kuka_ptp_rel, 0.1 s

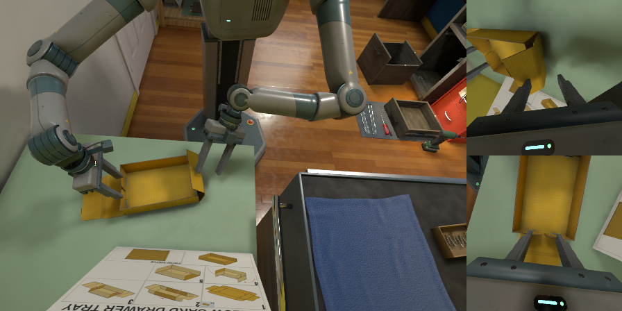R joints 27 60 -23 95 -104 95 -73, 531 -485 852, 1 21 -98, 100 1 1, 61. L joints 62 6 -92 110 -155 76 -65, 530 -194 869, 49 -43 -75, -1 86 -50, 68. Torso joints 739. Base. Camera 872 -250 1583, -47 18 -87, 21 97 9

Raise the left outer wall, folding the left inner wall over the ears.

R: GRIP(63.2)
L: PTP_REL {A1 -0.09, A2 -1.28, A3 -0.08, A4 -1.35, A5 -0.16, A6 -0.09, A7 0.06}
L: GRIP(71.4)
